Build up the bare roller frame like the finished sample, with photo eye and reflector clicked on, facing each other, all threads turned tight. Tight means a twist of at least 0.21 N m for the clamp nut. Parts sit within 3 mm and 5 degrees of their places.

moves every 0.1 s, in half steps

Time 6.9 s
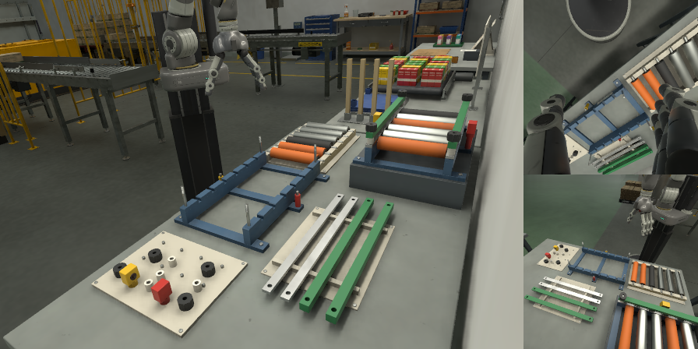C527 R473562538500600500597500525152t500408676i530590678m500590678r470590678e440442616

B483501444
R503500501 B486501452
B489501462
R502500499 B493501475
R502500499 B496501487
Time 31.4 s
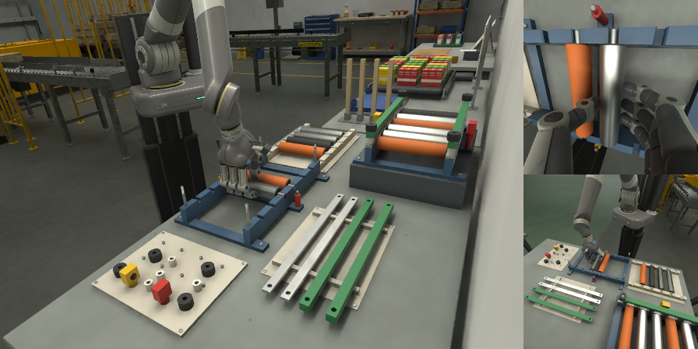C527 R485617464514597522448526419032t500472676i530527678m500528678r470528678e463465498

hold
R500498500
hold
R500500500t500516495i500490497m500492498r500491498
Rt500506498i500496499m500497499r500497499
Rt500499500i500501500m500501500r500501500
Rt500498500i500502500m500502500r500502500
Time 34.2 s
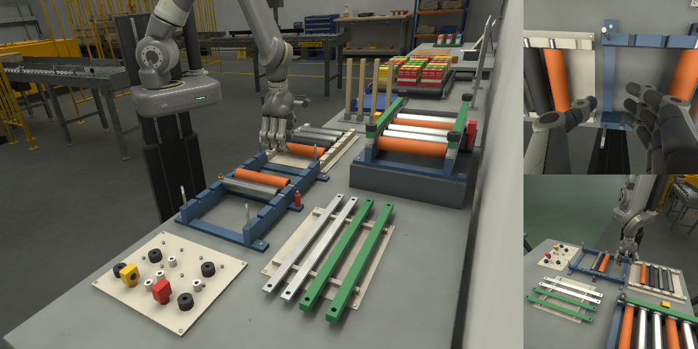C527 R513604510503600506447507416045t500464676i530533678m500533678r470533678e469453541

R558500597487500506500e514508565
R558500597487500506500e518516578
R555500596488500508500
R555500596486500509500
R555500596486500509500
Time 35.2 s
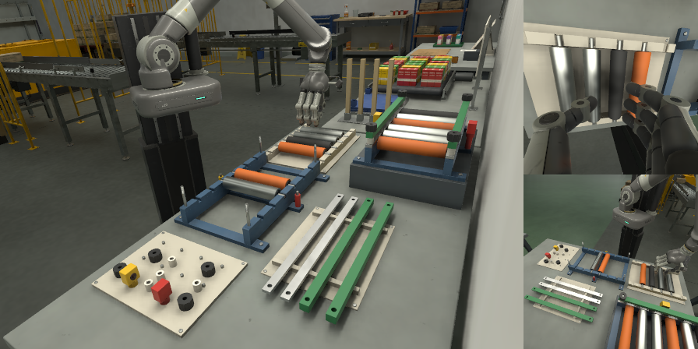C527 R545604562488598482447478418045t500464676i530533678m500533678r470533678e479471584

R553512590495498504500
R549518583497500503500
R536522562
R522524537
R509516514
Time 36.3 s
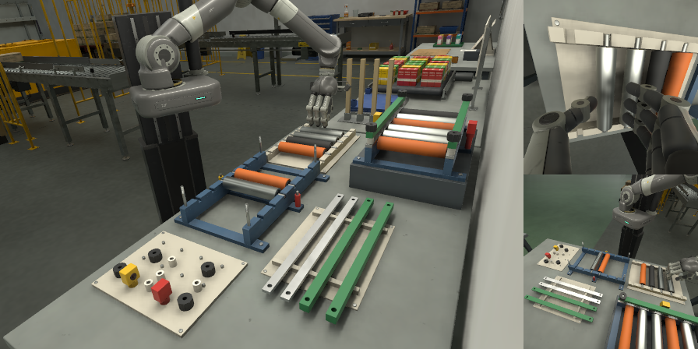C527 R556615582486597478448474419045t500464676i530533678m500533678r470533678e487489594

R498542501
R497536499
R500526500
R500514500
hold
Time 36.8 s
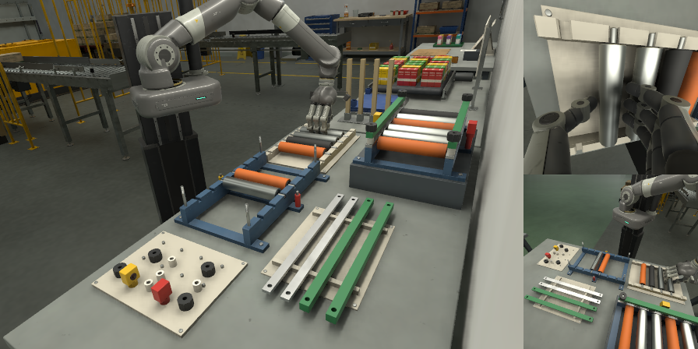C527 R556623582486597478448474419045t500464676i530533678m500533678r470533678e489494595

hold
hold
hold
Rt500505500i500494500m500495500r500495500
hold
Rt500505500m500495500r500495500
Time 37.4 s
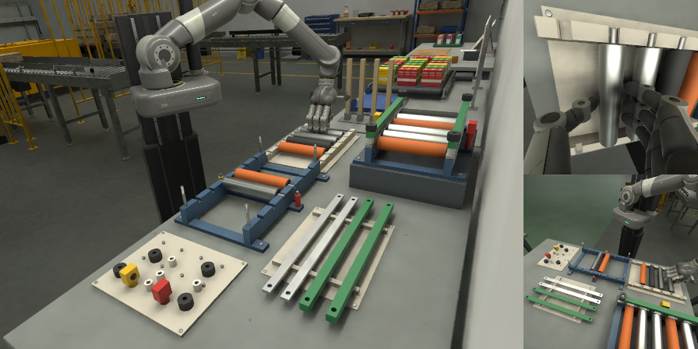C527 R556623582487597478448474418039t500467676i530530678m500530678r470530678e489494595

Rt500505500i500494500m500495500r500495500
Rt500499500m500495500r500495500
Rt500505499i500497499m500498499r500498499
Rt500514496i500494498m500494498r500494498
Rt500523492i500490497m500491497r500491497
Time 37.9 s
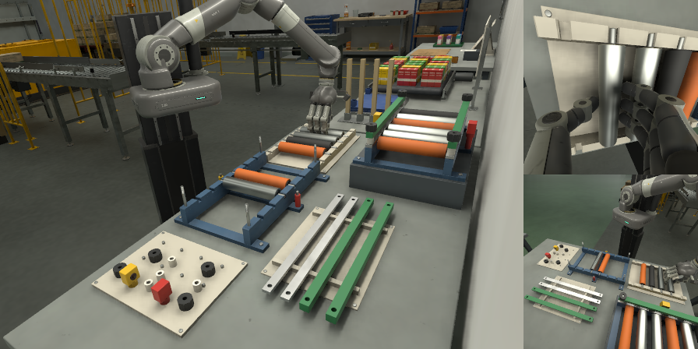C527 R556623582487597478448474418035t500469676i530526678m500527678r470527678e489494595

R500490500t500524491i500489496m500490497r500490497
R500470500t500524491i500487496m500488496r500488496
R499444498
R494424494t500523492
R488412481502500499500m500488497r500488497
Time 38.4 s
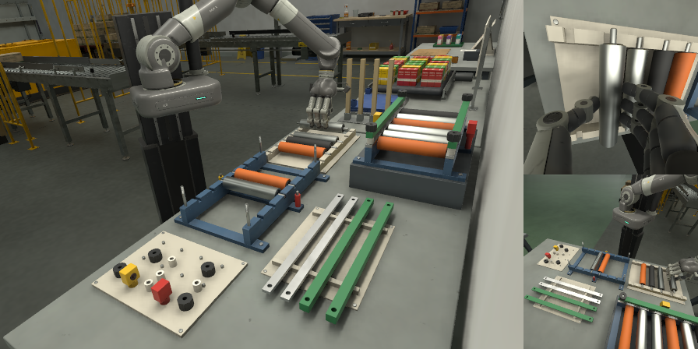C527 R556615582487597478448475418032t500470675i530526678m500526678r470527678e485487594

R479410465502500499500
R469418447504500499500
R460434431505500496500
R452452419505500496500
R447468412507500496500
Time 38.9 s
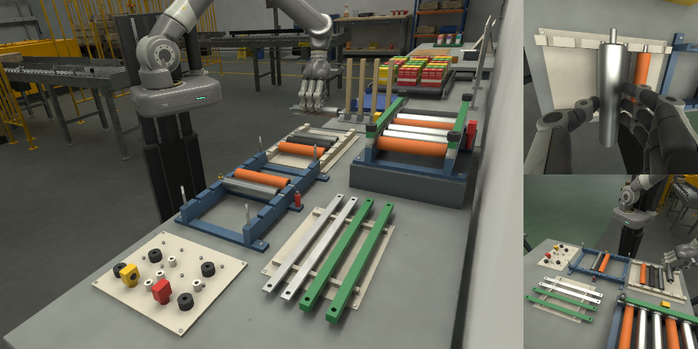C527 R548594568490598482448479417032t500470676i530526678m500526678r470527678e474466583

R446480408509500495500
R446490408509500495500
R446496408509500495500
R444496408509500495500
R444496407510500493500
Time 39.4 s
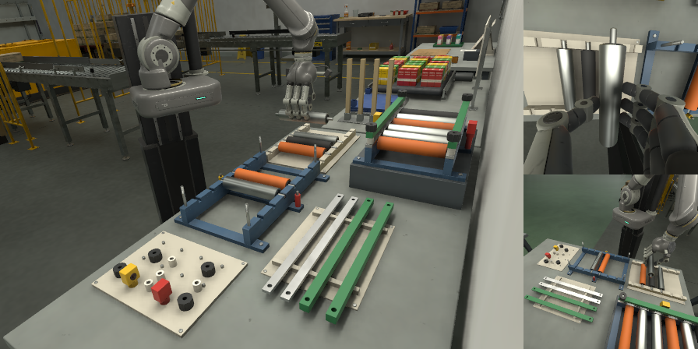C527 R532591541496600491447491416032t500470676i530526678m500526678r470527678e466453566

R444498407510500493500
R446498406509500495500
R446496408509500495500
R446498408508500493500
R446498406508502493500
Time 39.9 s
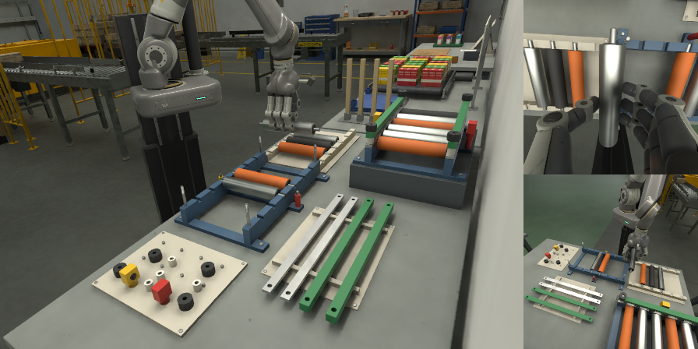C527 R518591519502600500447501415032t500470675i530526678m500526678r470527678e459447548

R446498406509502495500
R446498406509500495500
R446498406508500493500
R444498408510500493500
R444498408510500493500
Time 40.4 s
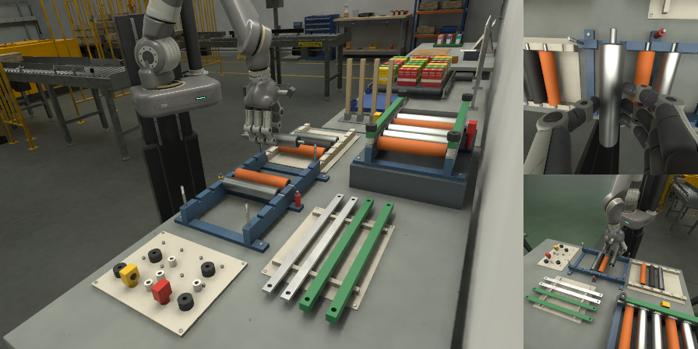C527 R501591491509599510447514416032t500470675i530526678m500526678r470527678e454446531

R446498406508500493500
R446502406508500493500
R446508408509500495500
R446516408507500496500e509528434
R447526412505500496500
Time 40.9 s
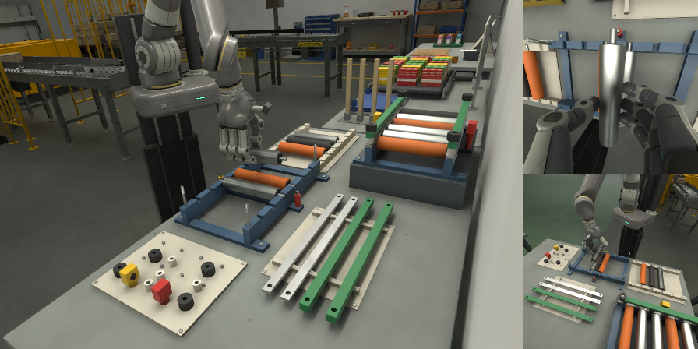C527 R488592468515597518448523418032t500470675i530526678m500526678r470527678e453451513

R455542422
R464560438499500498500
R477562459499500498500
R487550479
R496532495
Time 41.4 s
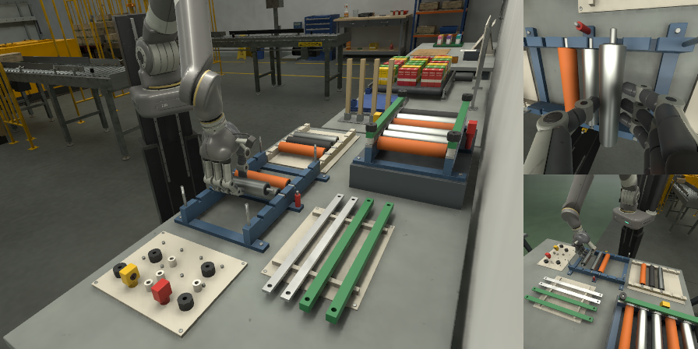C527 R477608451517596521449527418032t500470675i530526678m500527678r470527678e456462496

hold
hold
R498498501
hold
R498500501
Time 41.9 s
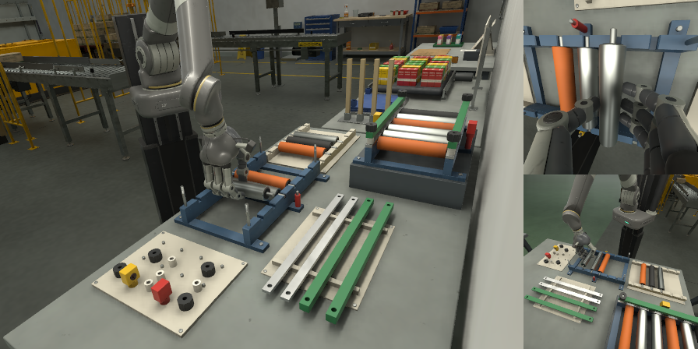C527 R477610451517597520449526418032t500470675i530526678m500527678r470527678e457463495

R498504501
R497510499
R499512498
R500510500
R497506503
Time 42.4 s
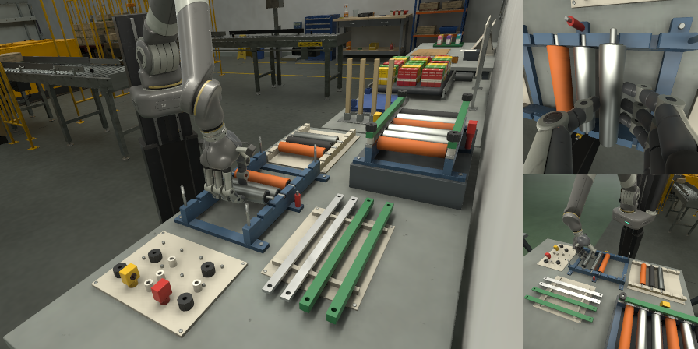C527 R477612451517597520449526418032t500470675i530526678m500527678r470527678e457464493

R495504504503500501500
R498508501503500503500
R502512499503500503500
R502514499501500504500
R500512500
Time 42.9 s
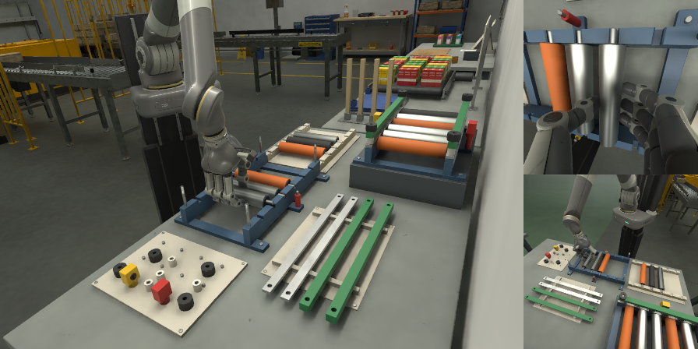C527 R477616451514596522448526419032t500470675i530526678m500527678r470527678e459467492

R500510500
R499508498
hold
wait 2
R500498500t500511496i500494498m500494498r500494498
Rt500499500i500499500m500499500r500499500
